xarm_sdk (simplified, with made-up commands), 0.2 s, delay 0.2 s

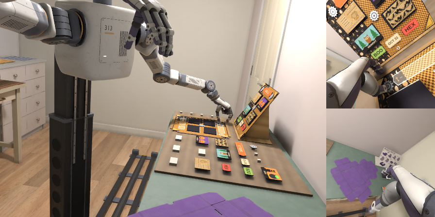R 478 -261 478, 0 0 -100, 100 0 0, 96, tips 15 -12 123, 21 106 124, 4 106 125, -13 107 122, -28 104 102. L 301 797 38, 8 4 -100, -90 -44 -9, 37, tips 15 -21 125, 24 -73 126, 6 -73 126, -10 -40 66, -21 -39 59. Base. Camera 884 -794 517, -52 81 -26, 82 56 10
right.set_servo_cartesian([478.1, -260.7, 478.5, -180.0, 0.0, 89.9])
right.set_gripper_position(850)
right.move_thumb(15.0, -12.1, 123.1)
right.move_index(21.1, 105.7, 124.2)
right.move_middle(4.0, 106.3, 125.3)
right.move_ring(-12.5, 106.7, 121.6)
right.move_little(-28.1, 104.4, 102.2)
left.set_servo_cartesian([300.9, 796.6, 38.3, -175.0, 0.1, -64.1])
left.set_gripper_position(323)
left.move_thumb(15.2, -21.3, 124.8)
left.move_index(23.7, -72.6, 125.7)
left.move_middle(6.2, -72.9, 125.8)
left.move_ring(-9.7, -40.0, 65.7)
left.move_little(-21.5, -39.0, 59.2)
base.move(0.0, 0.0, 0.0)

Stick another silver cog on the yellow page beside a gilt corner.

right.set_servo_cartesian([478.1, -260.6, 478.5, -180.0, -0.1, 89.9])
right.move_thumb(14.9, -12.0, 123.1)
left.set_servo_cartesian([306.3, 799.8, 29.4, -173.5, -0.2, -64.1])
left.set_gripper_position(322)
left.move_thumb(15.1, -21.4, 124.8)
left.move_index(23.6, -72.7, 125.7)
left.move_middle(6.1, -73.4, 125.9)
left.move_ring(-9.8, -40.1, 65.4)
left.move_little(-21.5, -39.0, 59.0)
base.move(0.0, 0.2, 0.0)
